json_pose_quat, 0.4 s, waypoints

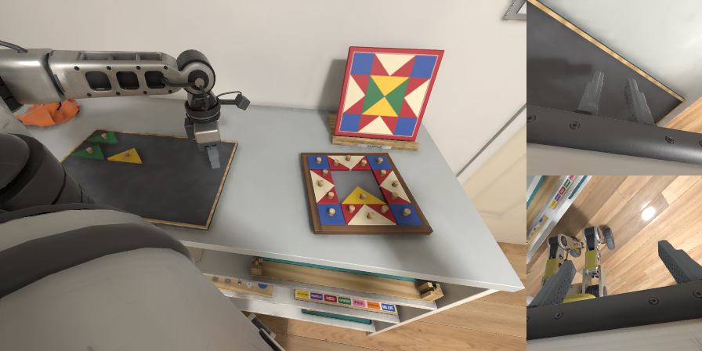R 274 -296 1059, 0 0 -100, 0 -100 0, 110. L 334 394 874, 0 0 -100, -63 -78 0, 29. Base. Head 39 47. Camera 102 50 1243, 53 43 -74, 63 -78 0
{"right": {"position": [0.274, -0.296, 1.059], "rotation": [0.000, -1.000, 0.001, 0.000], "gripper": 0.110}, "left": {"position": [0.334, 0.394, 0.874], "rotation": [0.001, -0.943, 0.332, -0.002], "gripper": 0.029}, "base": [0.000, 0.000, 0.000], "head": [0.681, 0.828]}

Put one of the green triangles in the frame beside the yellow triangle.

{"left": {"position": [0.270, 0.525, 0.875], "rotation": [0.003, -0.945, 0.327, 0.002]}, "head": [0.680, 0.828]}
